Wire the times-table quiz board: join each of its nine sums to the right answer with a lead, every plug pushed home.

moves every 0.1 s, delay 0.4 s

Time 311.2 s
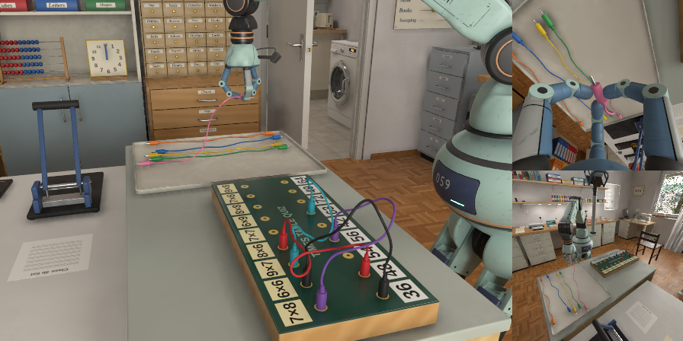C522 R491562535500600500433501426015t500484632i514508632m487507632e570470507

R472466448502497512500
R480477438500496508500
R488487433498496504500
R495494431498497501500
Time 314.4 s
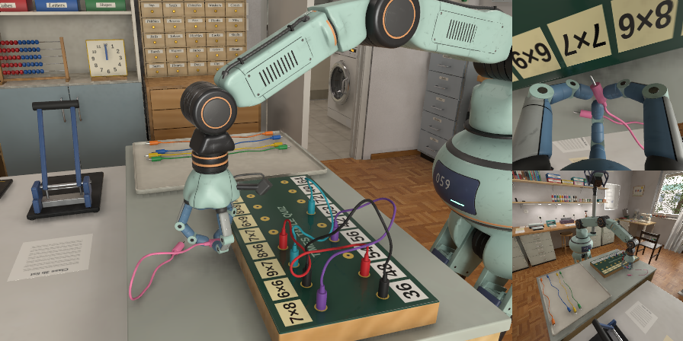C522 R485605412500600501450501414015t500484632i514508632m487507632e557507446

R501500501499500500500t500503498i494497497m505499498
R503500501t500504497i493496496m506498497
R505500501t500505497i492496496m507498497
R505500501m506498497
R504498501
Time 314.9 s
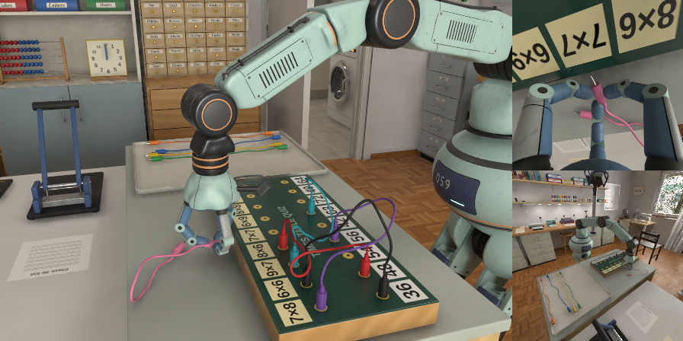C522 R485605412500600501450501414015t500484632i514508632m487507632e557508446

R504495500t500502498m505499497
R504493500t500503498i491494495m506497496
R504493501
R504495501
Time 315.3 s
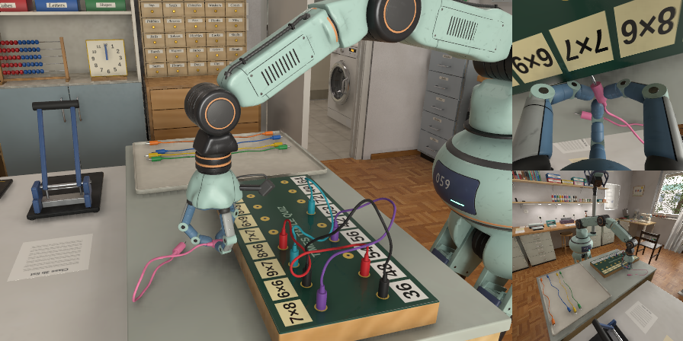C522 R486604413500600500450500413013t500487631i515509632m489506631e558505447

R505495501
R506494501
R507495501
R507497501
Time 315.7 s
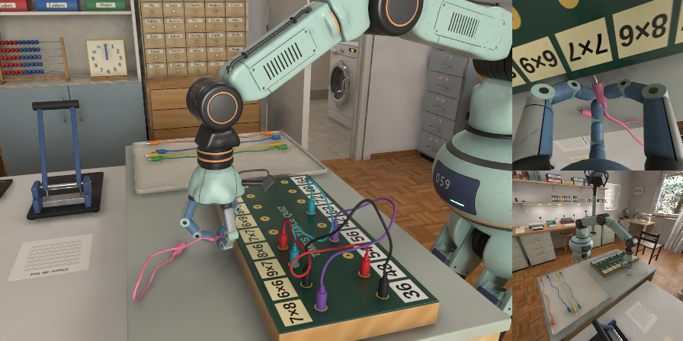C522 R486602413500600500450499414013t500486632i514509633m488506631e558502447

R507498501
Rt500502500i493498496m505499498
hold
hold
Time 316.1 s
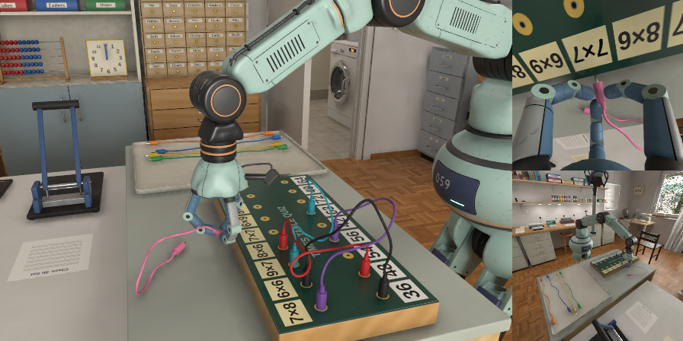C522 R488599413500600500450500414012t500487631i514509633m489504630e559499447

R500499501t500502499m506498497
Rm506498496
R499500500t500503498i493497496m507497495
R491500497i492497495m508497494
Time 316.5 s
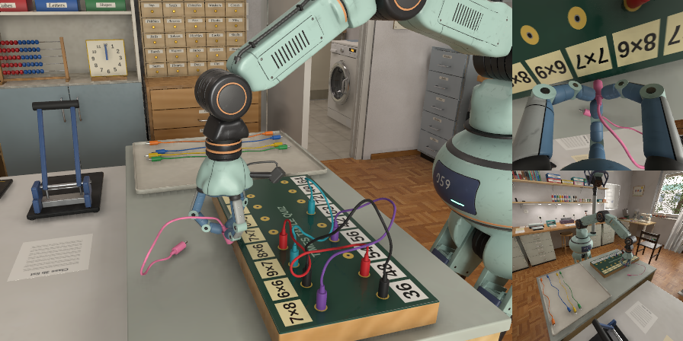C522 R490599413500600500450500414010t500488631i513507632m489504631e560496448

R481497495t500504497i491497495
R475491494m508496494
R473482494
R483468496500500501500
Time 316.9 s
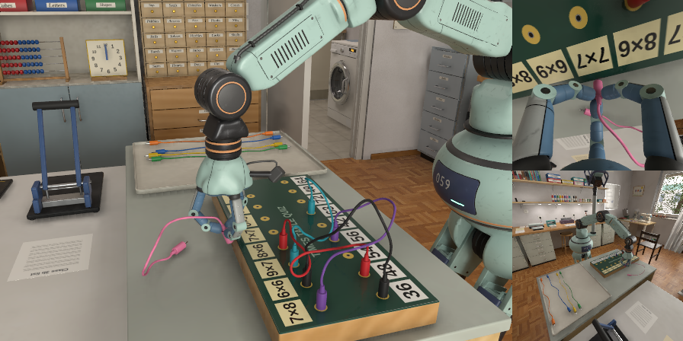C522 R490599414500600500450500414009t500488631i512507632m489504631e560496448

R497458499499500502500
R516463504499500501500
R534478508501500499500
R545491510
